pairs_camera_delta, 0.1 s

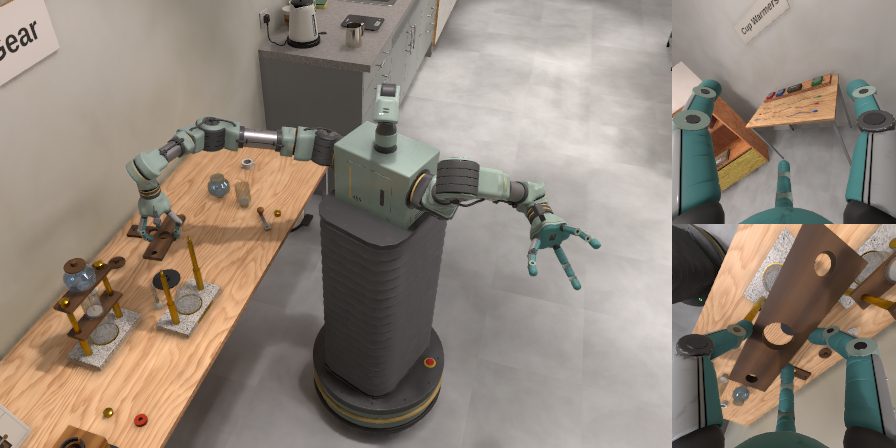R -529 24 1776, 1 75 66, -98 -11 14, 64, tips 0 -47 147, 29 22 145, -29 22 145. L 525 97 1324, 13 71 -69, -99 10 -9, 142, tips 0 82 147, 71 -41 147, -71 -41 147. Base. Camera 1500, -1 -75 -66

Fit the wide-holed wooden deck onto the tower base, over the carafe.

R: position x=+25 y=+25 z=-11 rotation rx=-0.3 ry=+6.5 rz=+5.5 grip=-15 thumb thumb_x=+0 thumb_y=+16 thumb_z=-2 index index_x=-6 index_y=-10 index_z=-2 middle middle_x=+8 middle_y=-10 middle_z=-3 | L: position x=+0 y=+0 z=+0 rotation rx=-0.1 ry=+0.1 rz=-0.1 | base forward=+0 left=+0 turn_left=+0.0
